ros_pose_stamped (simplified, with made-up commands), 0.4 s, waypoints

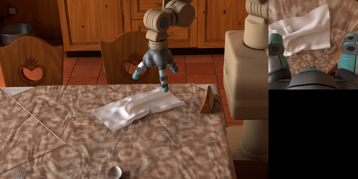R 469 399 871, 0 2 -100, -98 22 0, 133, tips 0 -87 115, 77 44 115, -68 39 121. Camera 424 1849 1603, 8 -88 -47, -100 -7 -5
pose: {position: {x: 0.4687, y: 0.3990, z: 0.8708}, orientation: {x: -0.624, y: 0.781, z: 0.007, w: 0.005}}
gripper: {position: 0.1328}
thumb: {thumb_x: 0.0000, thumb_y: -0.0873, thumb_z: 0.1154}
index: {index_x: 0.0768, index_y: 0.0443, index_z: 0.1147}
middle: {middle_x: -0.0682, middle_y: 0.0394, middle_z: 0.1206}

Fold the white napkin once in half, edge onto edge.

pose: {position: {x: 0.4642, y: 0.3807, z: 0.8714}, orientation: {x: -0.610, y: 0.792, z: 0.000, w: 0.002}}
thumb: {thumb_x: 0.0000, thumb_y: -0.0804, thumb_z: 0.1191}
index: {index_x: 0.0701, index_y: 0.0404, index_z: 0.1199}
middle: {middle_x: -0.0693, middle_y: 0.0400, middle_z: 0.1190}
